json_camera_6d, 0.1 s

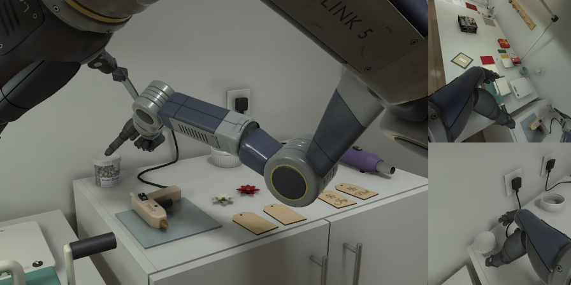R -211 5 997, -67 57 48, 40 -26 88, 88, tips 15 -5 124, 24 99 126, 6 98 125, -10 40 66, -21 39 60. L -147 -48 358, -13 26 96, 91 -35 22, 96, tips 15 12 123, 21 -106 124, 4 -106 125, -13 -107 122, -28 -104 102. Camera 386, -1 -96 -28
{"right": {"position": [-0.211, 0.005, 0.997], "rotation": [-0.627, -0.777, 0.058, 0.402, -0.259, 0.878], "gripper": 0.088, "thumb": [0.015, -0.005, 0.124], "index": [0.024, 0.099, 0.126], "middle": [0.006, 0.098, 0.125], "ring": [-0.010, 0.040, 0.066], "little": [-0.021, 0.039, 0.060]}, "left": {"position": [-0.147, -0.048, 0.358], "rotation": [-0.397, -0.898, 0.193, 0.908, -0.353, 0.223], "gripper": 0.096, "thumb": [0.015, 0.012, 0.123], "index": [0.021, -0.106, 0.124], "middle": [0.004, -0.106, 0.125], "ring": [-0.013, -0.107, 0.122], "little": [-0.028, -0.104, 0.102]}}

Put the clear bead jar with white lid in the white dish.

{"right": {"position": [-0.216, 0.010, 1.001], "rotation": [-0.627, -0.777, 0.059, 0.403, -0.259, 0.878], "gripper": 0.081, "thumb": [0.015, 0.000, 0.124], "index": [0.024, 0.095, 0.126], "middle": [0.006, 0.093, 0.125], "ring": [-0.010, 0.040, 0.066], "little": [-0.021, 0.039, 0.060]}, "left": {"position": [-0.147, -0.048, 0.358], "rotation": [-0.396, -0.898, 0.192, 0.909, -0.353, 0.223], "gripper": 0.096, "thumb": [0.015, 0.012, 0.123], "index": [0.021, -0.106, 0.124], "middle": [0.004, -0.106, 0.125], "ring": [-0.013, -0.107, 0.122], "little": [-0.028, -0.104, 0.102]}}
